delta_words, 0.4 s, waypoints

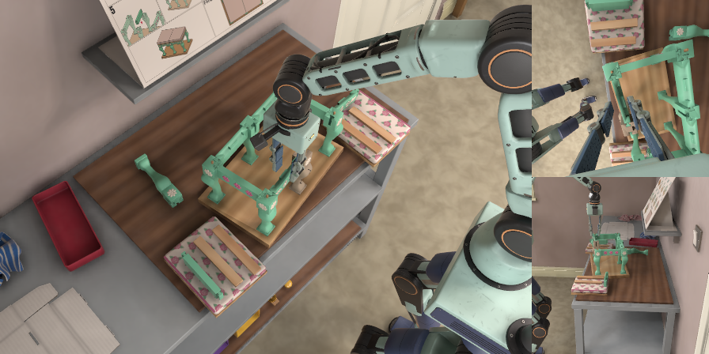R 64 967 612, -1 100 -1, -81 0 58, 33. Base. Camera 1966, 2 85 52, 100 -2 0

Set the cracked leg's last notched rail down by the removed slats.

R down 33 away 3 tipaway 0 B500500500
